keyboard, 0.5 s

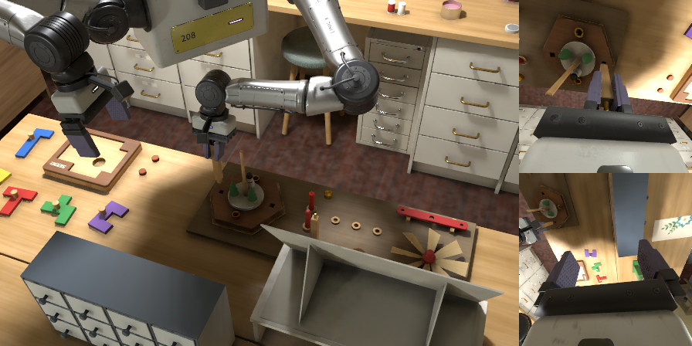R -304 624 722, 19 98 -10, -34 -3 -94, 94. L -164 952 1003, -9 97 -22, -93 0 37, 16. Base. Camera 1149, -4 72 70, 100 5 0

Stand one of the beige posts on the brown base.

L> f12 w4 x5
